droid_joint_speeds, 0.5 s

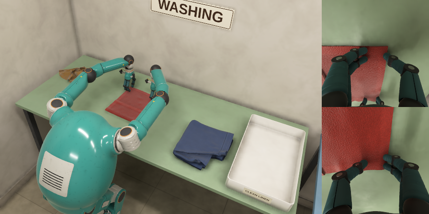R joints 126 37 -85 48 100 -89 43, 671 -91 24, 0 0 -100, 100 -7 0, 35, tips 0 -27 145, 12 26 147, -12 26 147. L joints 123 37 -80 41 -83 91 27, 691 125 21, 0 -1 -100, 100 -7 0, 36, tips 0 27 146, 12 -26 147, -12 -26 146. Torso joints 318. Base. Camera -719 -786 1297, 68 32 -66, 45 -89 3

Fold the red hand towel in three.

[-0.02, -0.01, 0.00, -0.01, -0.01, 0.01, 0.00, 0.76, 0.000, 0.009, 0.000, 0.000, -0.010, 0.000, 0.000, -0.011, 0.000, -0.02, -0.01, 0.00, -0.01, 0.00, -0.02, 0.00, 0.75, 0.000, -0.009, 0.000, 0.000, 0.010, 0.001, 0.000, 0.008, 0.001, 0.000, 0.000, 0.000, 0.000]
